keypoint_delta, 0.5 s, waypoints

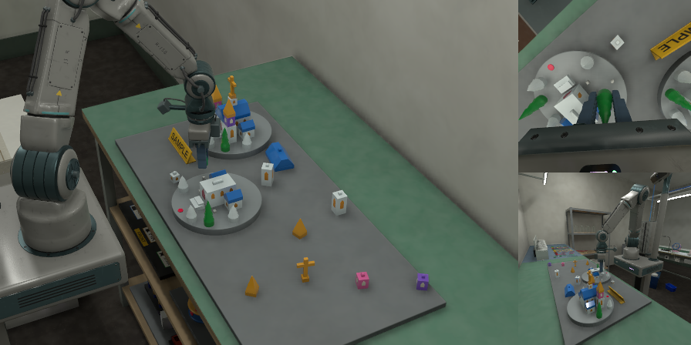R -138 1124 1521, 0 100 -1, 6 1 100, 24. Base. Camera 2052, 0 61 79, 100 0 0

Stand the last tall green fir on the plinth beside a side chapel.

R496542515502500526498500478
